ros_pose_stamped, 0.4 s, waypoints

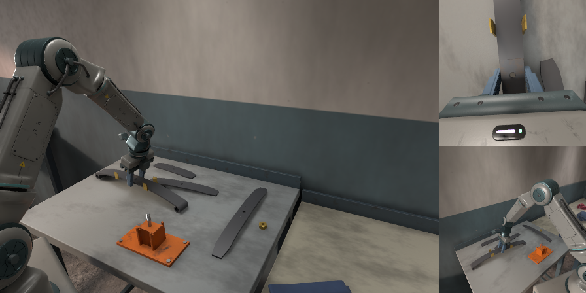R 493 309 53, -7 31 -95, 97 22 0, 42. Base. Camera 111 -562 575, 62 67 -41, 72 -69 -3
pose: {position: {x: 0.4925, y: 0.3089, z: 0.0532}, orientation: {x: -0.615, y: -0.771, z: -0.102, w: 0.126}}
gripper: {position: 0.0423}
base: {forward: 0.0000, left: 0.0000, turn_left: 0.000}

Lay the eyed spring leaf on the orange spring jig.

pose: {position: {x: 0.4694, y: 0.2508, z: 0.1182}, orientation: {x: -0.606, y: -0.779, z: -0.102, w: 0.126}}
gripper: {position: 0.0317}
